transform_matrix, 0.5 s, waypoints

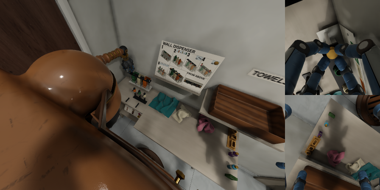R 487 -453 468, 0 0 -100, 0 100 0, 195, tips 0 -110 179, 109 0 179, 0 109 179, -109 0 179. L 624 815 198, 18 4 -98, 77 61 16, 21, tips 0 19 176, 21 0 178, 0 -21 178, -21 -1 178. Base. Head 45 53. Camera 88 54 947, 42 42 -80, 71 -70 0
right matrix: -1.000 0.000 -0.003 0.487 0.000 1.000 0.000 -0.453 0.003 0.000 -1.000 0.468; gripper: 0.195; thumb: 0.000 -0.110 0.179; index: 0.109 0.000 0.179; middle: 0.000 0.109 0.179; ring: -0.109 0.000 0.179
left matrix: -0.610 0.772 0.178 0.624 0.789 0.614 0.038 0.815 -0.080 0.163 -0.983 0.198; gripper: 0.021; thumb: 0.000 0.019 0.176; index: 0.021 0.000 0.178; middle: 0.000 -0.021 0.178; ring: -0.021 -0.001 0.178
base: 0.000 0.000 0.000
head: 0.790 0.930

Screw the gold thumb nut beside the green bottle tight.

right matrix: -1.000 0.000 -0.001 0.487 0.000 1.000 0.000 -0.453 0.001 0.000 -1.000 0.468
left matrix: -0.972 0.139 0.188 0.626 0.148 0.988 0.035 0.815 -0.181 0.062 -0.982 0.199; gripper: 0.026; thumb: 0.000 0.022 0.176; index: 0.024 0.000 0.178; middle: 0.000 -0.023 0.177; ring: -0.023 -0.001 0.177
